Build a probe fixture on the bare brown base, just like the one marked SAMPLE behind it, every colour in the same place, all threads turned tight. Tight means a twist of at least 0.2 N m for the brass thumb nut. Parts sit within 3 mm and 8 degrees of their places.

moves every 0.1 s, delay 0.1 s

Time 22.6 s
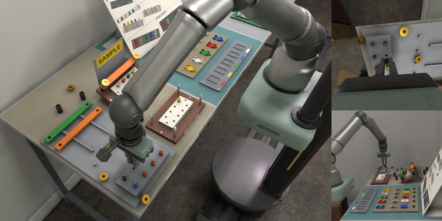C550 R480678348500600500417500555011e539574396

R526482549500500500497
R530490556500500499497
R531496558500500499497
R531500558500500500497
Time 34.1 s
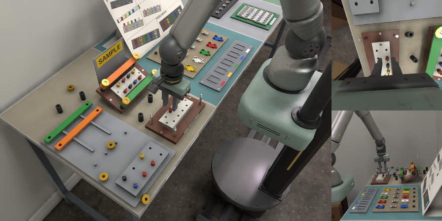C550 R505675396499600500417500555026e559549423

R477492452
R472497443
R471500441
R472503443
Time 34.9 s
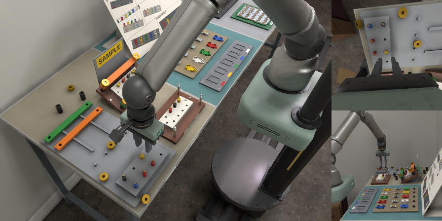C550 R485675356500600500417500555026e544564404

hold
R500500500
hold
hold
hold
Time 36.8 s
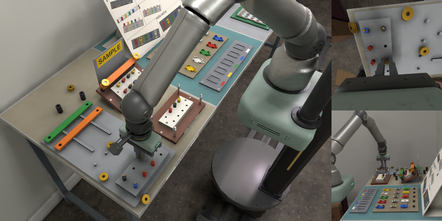C550 R484685355500600500417500555011e540571400

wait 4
R500490500
R501480503
R507478516
R515483532
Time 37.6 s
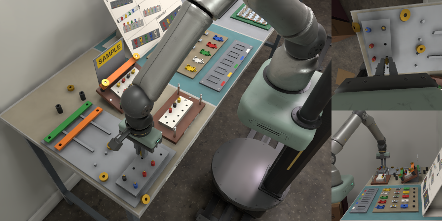C550 R485680356500600500417500555011e541569401

R523488548
R527494558
R528500560
R526504555
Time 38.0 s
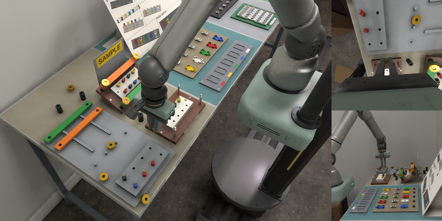C550 R495675378500600500417500555011e550557413

R519507540
R511509525
R505507511
R502502503
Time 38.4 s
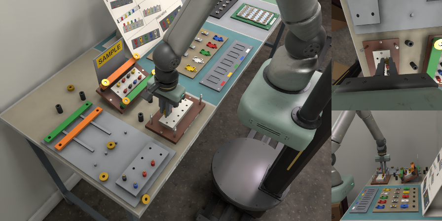C550 R502679393500600500417500555011e555552421

R500500500
hold
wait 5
R500502500
R500503500
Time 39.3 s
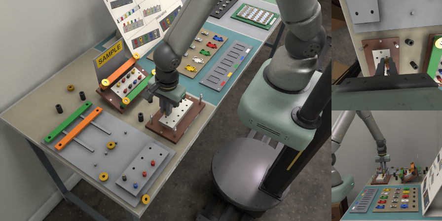C550 R502679393500600500417500555011e555552421

R500504500
R500505500
R500505500
R500505500
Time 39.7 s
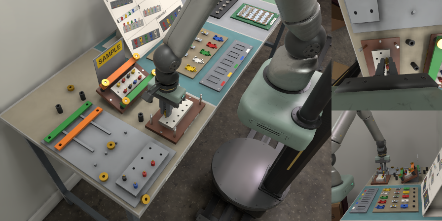C550 R502681393500600500417500555011e553553421

R500505500
R500505500
R500505500
hold
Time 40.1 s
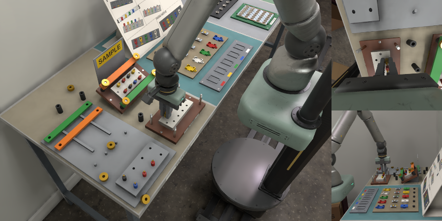C550 R502683393500600500417500555011e552554421

R500501500
hold
hold
R500500500500500500515
R500498500
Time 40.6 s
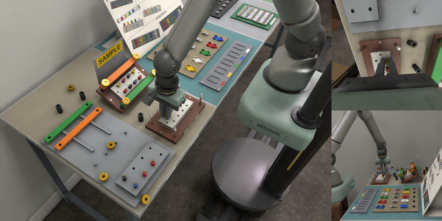C550 R502683393500600500417500555011e552554420

R500490500
R500482499
R499479494
R497480485
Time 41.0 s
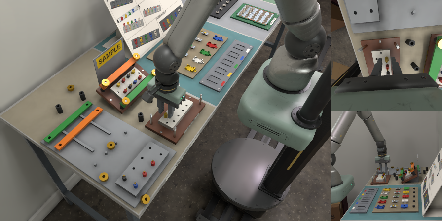C550 R502679393500600500417500555026e554552421

R493486469
R490492453
R487497443
R487500440
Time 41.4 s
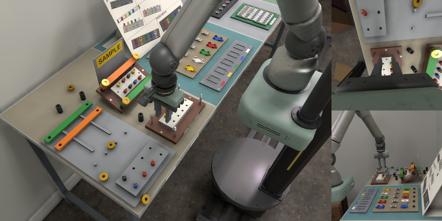C550 R499673377500600500417500555026e553554413

R488503442
R489506448
R492507462
R495508476
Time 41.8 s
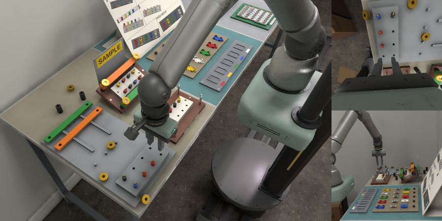C550 R494674353500600500417500555026e547563401

R497505489
hold
hold
hold
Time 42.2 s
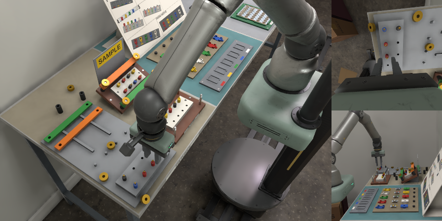C550 R493676349500600500417500555026e546564399

hold
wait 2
R500509500
R500517500
R500521500
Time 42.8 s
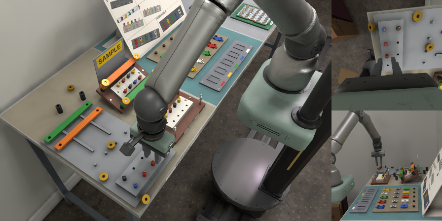C550 R493679349500600500417500555026e545566399

R500519500
R500512500
hold
hold
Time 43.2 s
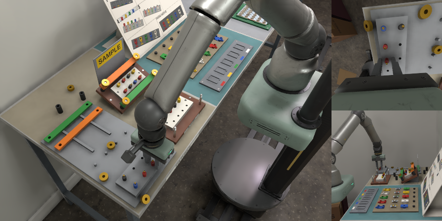C550 R493685349500600500417500555026e543569397

hold
R500500500500500500483
hold
hold
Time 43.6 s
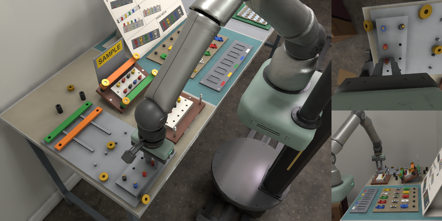C550 R493685349500600500417500555011e543569397

R500500500500500500496
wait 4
R500491500
R500482502
R501479512
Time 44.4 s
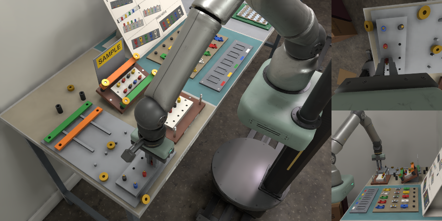C550 R493681349500600500417500555011e544567399

R503481526
R506484543
R510488554
R515492559
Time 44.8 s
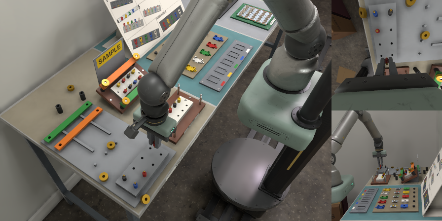C550 R495674366500600500417500555011e550557409

R520494559
R527496556
R533499553
R537501548
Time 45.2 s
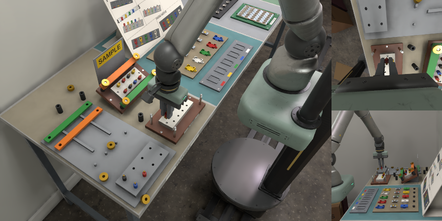C550 R505672388500600500417500555011e558550419

R537502542
R530505532
R522508522
R511513511
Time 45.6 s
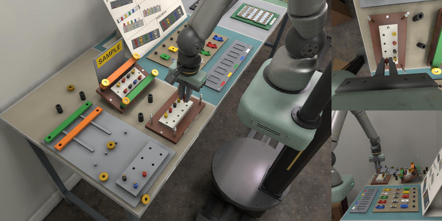C550 R520675406500600500417500555011e569543427

R503515503
R499510500
R500503499
hold
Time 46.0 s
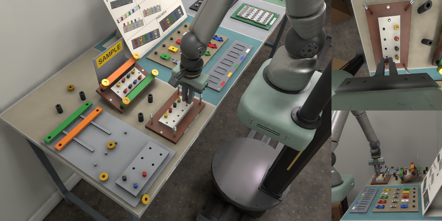C550 R521679407500600500417500555011e566545427

hold
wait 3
R499501500
R499502500
R499503500
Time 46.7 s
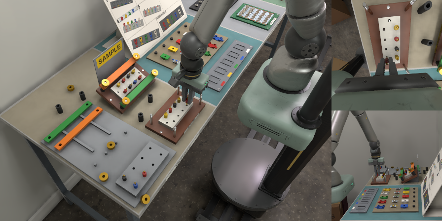C550 R521679407500600500417500555011e566545427

R500504500e498501496
R500504501
R501505500
R500505500
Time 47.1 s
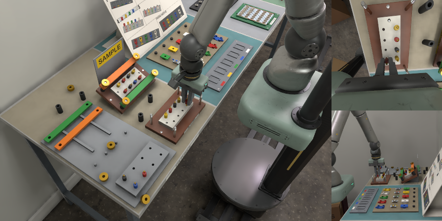C550 R521681407500600500417500555011e565546426

R500505500
R500505500
R500505500
R500503500
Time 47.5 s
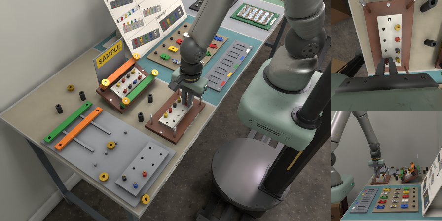C550 R521683407500600500417500555011e563547425

hold
R500501500
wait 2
R500500500500500500515
R500498500
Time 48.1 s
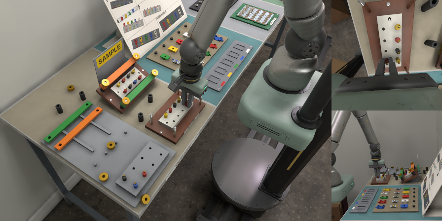C550 R521684407500600500417500555015e562547425

R500489500
R499480499
R496478493
R491480483
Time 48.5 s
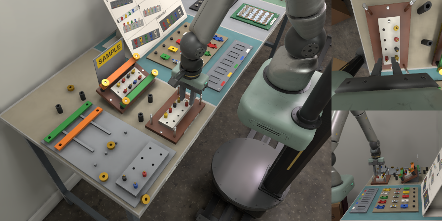C550 R520677405500600500417500555026e568544426

R483484467
R475488453
R470493444
R469495441
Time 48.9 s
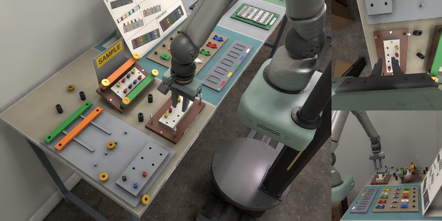C550 R512671390500600500417500555026e566545422

R469496441
R469497441
R469499441
R468500440
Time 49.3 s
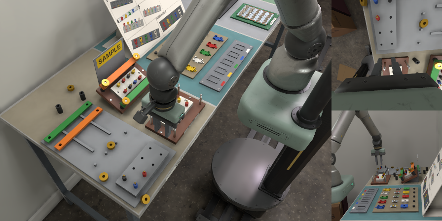C550 R496670361501600501417500555026e551557407

R468502441499500501500
R470503444
R475504453
R481507465
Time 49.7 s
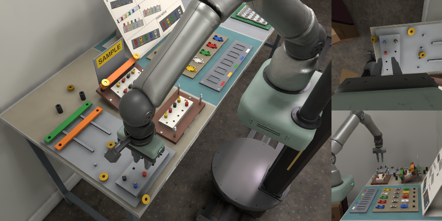C550 R484671337500600500417500555026e542572393

R489512481
R496515493
R499510499
hold
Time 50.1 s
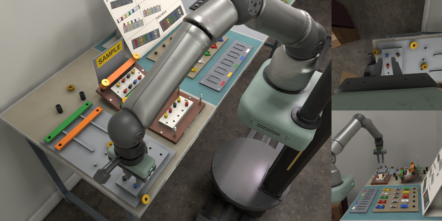C550 R481676331500600500417500555026e539578389

hold
hold
hold
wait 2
R500509500
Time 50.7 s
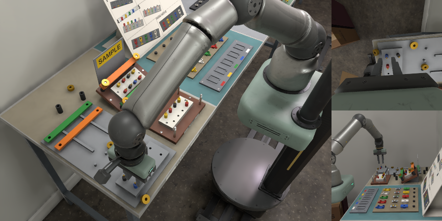C550 R481676332500600500417500555026e539578389

R500518500
R500521500
R500519501
R500512500
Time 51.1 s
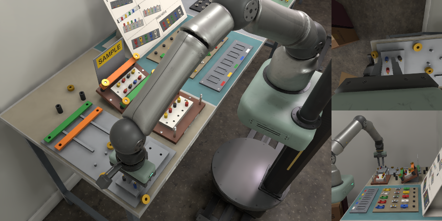C550 R481684332500600500417500555026e537582388

R500504500
hold
hold
R500500500500500500483
hold
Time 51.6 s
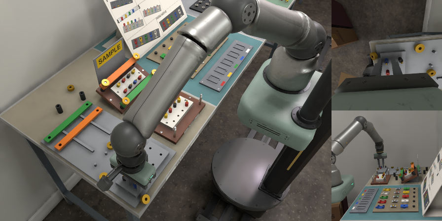C550 R481685332500600500417500555026e537582388

hold
R500500500500500500496
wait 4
R500491500
R501481502
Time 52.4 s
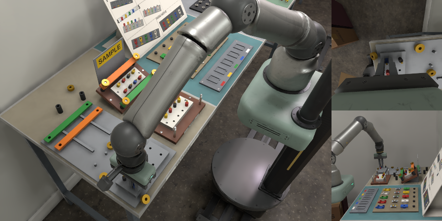C550 R481684332500600500417500555011e538582388

R507475513
R513474526
R520478540
R527485550
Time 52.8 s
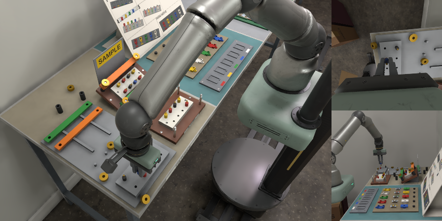C550 R486673342499600500417500555011e543569396

R530491555
R530495556
R529499557
R529501557
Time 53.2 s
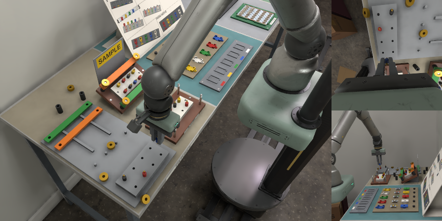C550 R499671367499600499417500555011e554554411

R529504557
R529506556
R527509552
R524512545
